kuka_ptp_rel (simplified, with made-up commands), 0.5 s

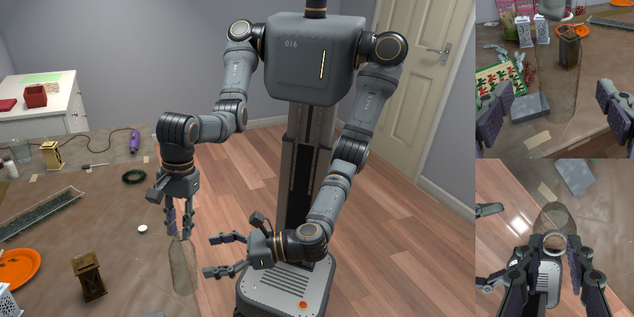R joints 51 -13 63 -9 -106 3, 655 -112 298, 14 1 -99, 5 -100 0, 25. L joints 28 -7 58 69 -66 -87, 636 -46 224, 34 -90 -26, -94 -35 0, 84. Torso joints 812. Camera 1093 231 807, -78 -36 -52, -42 91 0

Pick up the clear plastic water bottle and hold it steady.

R: PTP_REL {A1 -0.04, A2 -0.33, A3 -0.04, A4 -0.76, A5 0.16, A6 -0.03}
R: GRIP(22.5)
L: PTP_REL {A1 -0.23, A2 -0.14, A3 0.40, A4 -0.22, A5 -0.01, A6 0.19}
